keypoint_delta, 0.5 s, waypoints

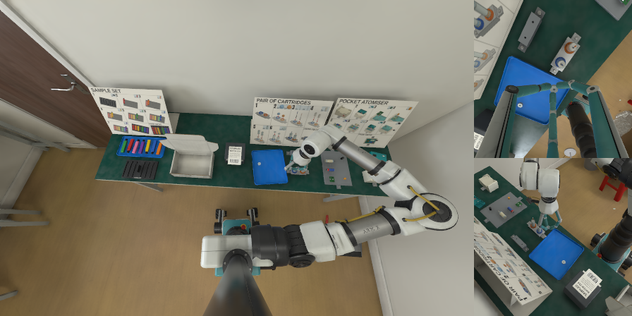R 292 836 268, -1 100 0, 0 0 -100, 13, tips 0 -11 199, 12 7 199, -12 7 200. Base. Camera 941, 0 93 36, 100 1 0

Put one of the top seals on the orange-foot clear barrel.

R594491502502500486502500512t500504499i494497498m506499498
